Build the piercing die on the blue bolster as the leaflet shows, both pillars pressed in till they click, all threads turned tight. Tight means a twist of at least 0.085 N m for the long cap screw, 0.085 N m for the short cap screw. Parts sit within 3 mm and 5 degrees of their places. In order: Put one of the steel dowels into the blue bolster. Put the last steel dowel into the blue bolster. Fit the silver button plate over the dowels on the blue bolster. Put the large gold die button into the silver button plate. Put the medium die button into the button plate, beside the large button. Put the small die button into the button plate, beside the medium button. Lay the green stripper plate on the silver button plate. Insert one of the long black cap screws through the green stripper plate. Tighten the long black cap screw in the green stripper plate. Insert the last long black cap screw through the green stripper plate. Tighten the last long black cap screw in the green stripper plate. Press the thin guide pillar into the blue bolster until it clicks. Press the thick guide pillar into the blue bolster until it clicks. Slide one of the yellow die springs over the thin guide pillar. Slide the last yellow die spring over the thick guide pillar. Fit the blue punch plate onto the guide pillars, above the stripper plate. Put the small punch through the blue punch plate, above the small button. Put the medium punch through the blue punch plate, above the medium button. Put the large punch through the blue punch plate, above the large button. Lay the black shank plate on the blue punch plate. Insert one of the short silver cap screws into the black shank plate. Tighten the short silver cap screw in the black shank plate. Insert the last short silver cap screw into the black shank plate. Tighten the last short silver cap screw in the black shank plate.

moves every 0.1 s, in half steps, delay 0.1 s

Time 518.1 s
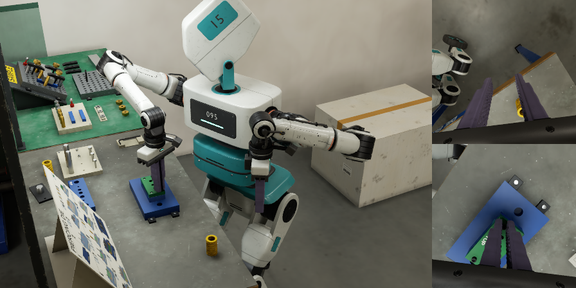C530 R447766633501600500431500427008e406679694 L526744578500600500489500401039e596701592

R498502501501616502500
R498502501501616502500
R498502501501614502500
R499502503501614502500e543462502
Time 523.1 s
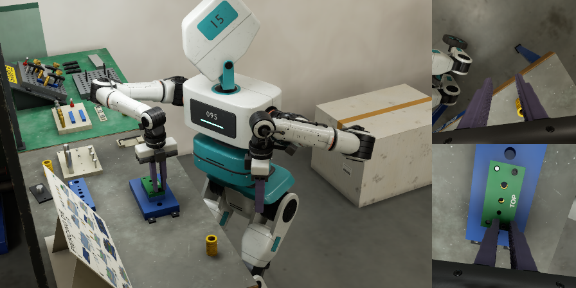C530 R447766634500600500590500544017e397702690 L526744578500600500489500401039e596701592

hold
R500500500
hold
R500500500500526500500
R500500500500572500500
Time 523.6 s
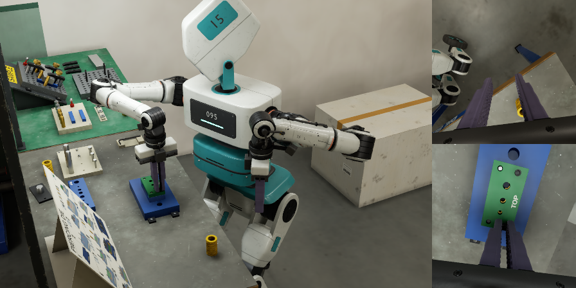C530 R446766633500600500589500545009e397702690 L526744578500600500489500401039e596701592

R500500500500606500500e505478504
R500500500500616500500
R500500500500616500500
R500500500500616500500e508474504
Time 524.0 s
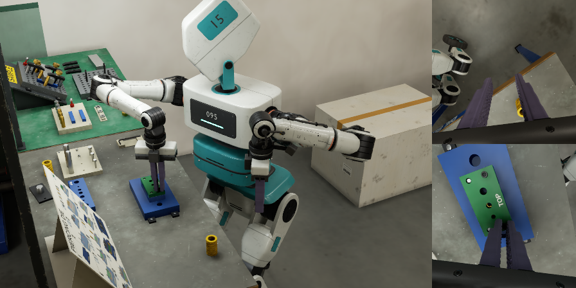C530 R446766633500600500598500478009e397699691 L526744578500600500489500401039e596701592

R500500500500616500500
R500500500501616502500
R500500500501616502500
R500500500500616500500e509474506
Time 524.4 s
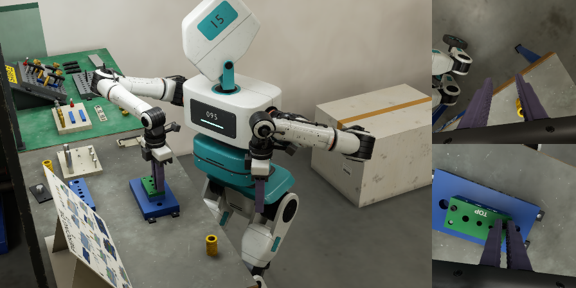C530 R446766633500600500546500411009e399694691 L526744578500600500489500401039e596701592

R500500500498616501500
R500500500498616501500
R500500500500616500500e512472507
R500500500500616500500
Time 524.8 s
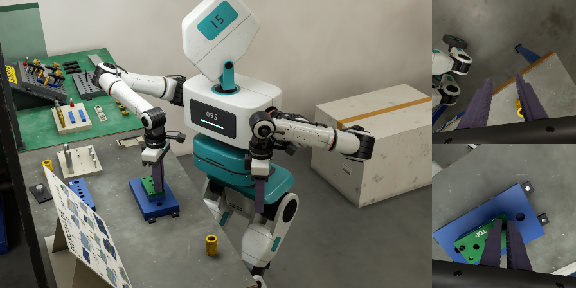C530 R446766633500600500461500408009e401689692 L526744578500600500489500401039e596701592

R500500500500616500500
R500500500500616500500
R500500500501616502500e522464504
R500500500501616502500
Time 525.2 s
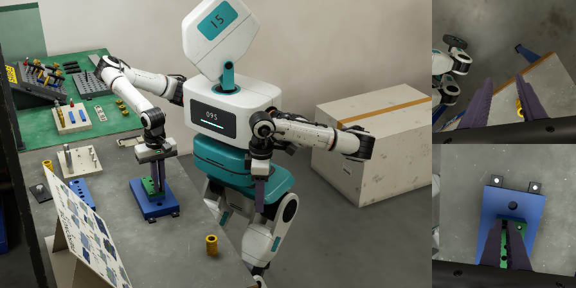C530 R446766633500600500404500471009e404683693 L526744578500600500489500401039e596701592

R500500500499616503500
R500500500498616501500
R500500500498616501500e529464504
R500500500501616502500
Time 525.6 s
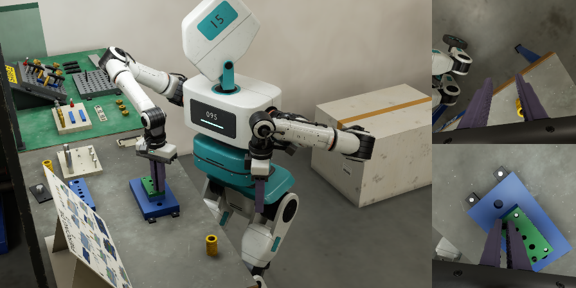C530 R446766633500600500417500555009e409675694 L526744578500600500489500401039e596701592

R500500500501616502500
R500500500500616500500e541464504
R500500500500614500500
R500500500501614502500
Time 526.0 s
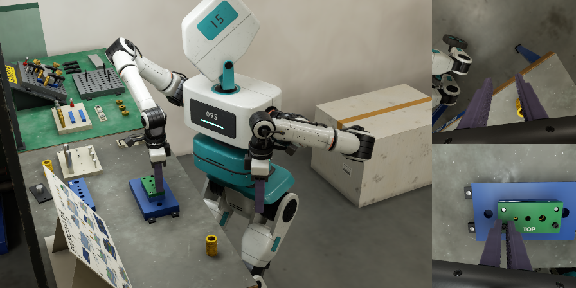C530 R446766633500600500489500599009e417668695 L526744578500600500489500401039e596701592

R498500501501590502500
R498500501501544502500
hold
hold
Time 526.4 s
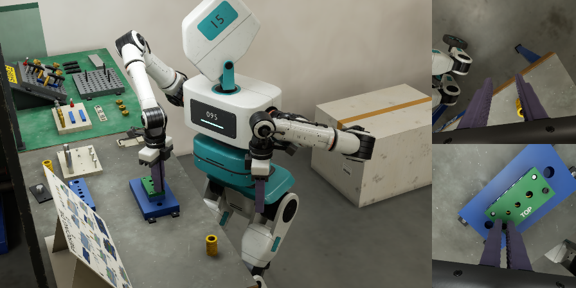C530 R447766633500600500549500587009e424663695 L526744578500600500489500401039e596701592

R500500500500500500510
R500500500500500500508
hold
hold
R500500500500492500500
